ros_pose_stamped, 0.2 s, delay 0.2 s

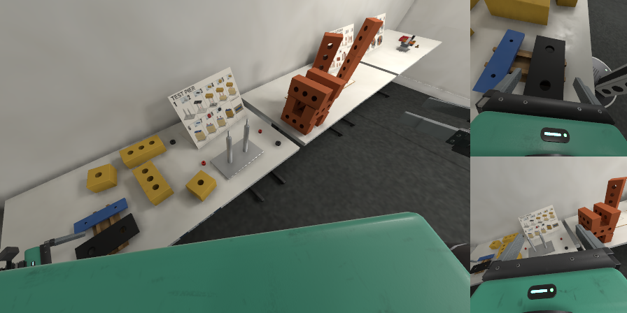R 341 -427 481, 90 41 -15, 41 -91 -8, 110. L 255 495 62, 42 -67 -62, -84 -54 0, 110. Base. Camera 123 -10 684, 59 -8 -80, -13 -99 0
right_pose: {position: {x: 0.3411, y: -0.4274, z: 0.4806}, orientation: {x: -0.747, y: -0.133, z: -0.629, w: 0.165}}
right_gripper: {position: 0.1100}
left_pose: {position: {x: 0.2547, y: 0.4952, z: 0.0621}, orientation: {x: 0.788, y: -0.432, z: 0.383, w: 0.212}}
left_gripper: {position: 0.1100}
base: {forward: 0.0000, left: 0.0000, turn_left: 0.000}

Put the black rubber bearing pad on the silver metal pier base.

right_pose: {position: {x: 0.3409, y: -0.4273, z: 0.4807}, orientation: {x: -0.748, y: -0.133, z: -0.629, w: 0.165}}
left_pose: {position: {x: 0.2628, y: 0.4864, z: 0.0424}, orientation: {x: 0.788, y: -0.432, z: 0.384, w: 0.212}}
